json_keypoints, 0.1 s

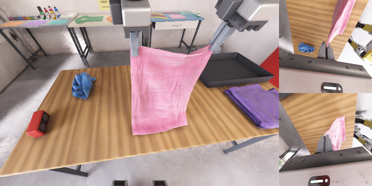R 436 -225 382, 22 3 -97, -96 -14 -23, 4. L 402 15 381, 22 3 -97, -97 -13 -23, 3. Base. Head 0 48. Camera 119 0 519, 67 0 -74, 0 -100 0
{"right": {"points": [408.8, -228.2, 498.7, 447.1, -223.1, 384.4, 424.2, -226.3, 379.1]}, "left": {"points": [375.4, 11.1, 498.1, 391.0, 13.4, 378.5, 413.5, 16.4, 383.8]}, "base": [0.0, 0.0, 0.000], "head": [0.001, 0.839]}

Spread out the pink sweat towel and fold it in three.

{"right": {"points": [425.5, -227.3, 478.8, 465.3, -221.4, 365.3, 445.3, -224.2, 360.1]}, "left": {"points": [392.0, 13.2, 478.2, 409.9, 15.3, 358.9, 434.0, 18.6, 365.2]}}
